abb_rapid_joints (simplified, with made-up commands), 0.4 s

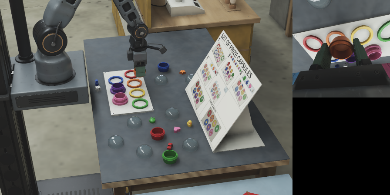R joints -12 28 128 -1 24 13, 403 69 79, 1 0 -100, -1 -100 0, 52. Torso joints 583. Base. Camera 171 -1670 1084, 12 83 -55, 99 -16 -2
MoveAbsJ [-11.5,27.7,128.1,-0.7,23.7,12.6], v10, fine, tool0;
g_MoveTo 51.6;
Set_torso [582.7];
Set_base [0.0,0.0,0.0];

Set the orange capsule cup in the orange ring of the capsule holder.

MoveAbsJ [-15.6,27.9,131.3,-0.2,20.4,16.2], v100, fine, tool0;
g_MoveTo 48.8;
